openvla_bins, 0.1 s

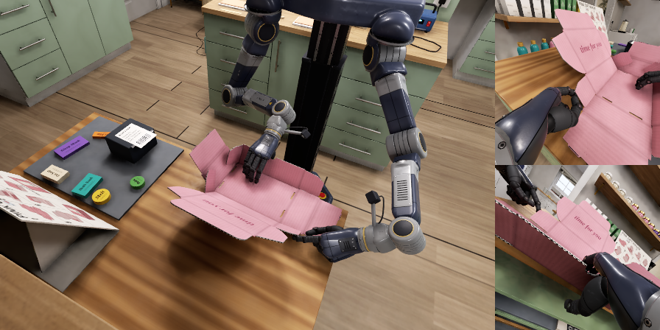R 40 37 993, -26 89 37, -41 25 -88, 60, tips 15 11 125, 21 83 125, 4 88 126, -12 84 122, -27 86 110. L 192 195 829, -32 7 94, 90 -30 33, 0, tips 33 -78 94, 28 -110 121, 6 -40 64, -10 -37 59, -22 -38 54. Base. Camera 1609, 4 -68 -73

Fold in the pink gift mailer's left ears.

128 128 128 128 128 128 151 128 128 128 127 128 129 128 127 128 128 128 128 128 128 128 130 117 130 128 128 128 0 128 128 128 128 128 128 128 128 128 128 128 128 128 128 128 128 128 128
